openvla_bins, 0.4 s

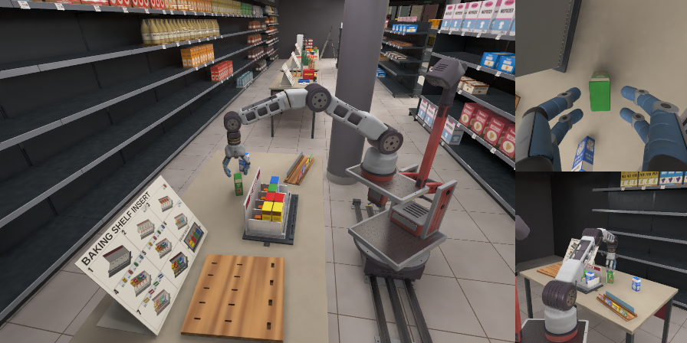R -100 0 1280, 4 87 49, -98 12 -13, 58, tips 18 -37 147, 18 37 146, -18 37 146, -18 -37 146. Base. Camera 747, -4 -87 -49

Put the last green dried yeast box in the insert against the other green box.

130 143 136 128 126 129 86 128 133 128 128 123 128 128 123 128 128 134 128 128 128 128
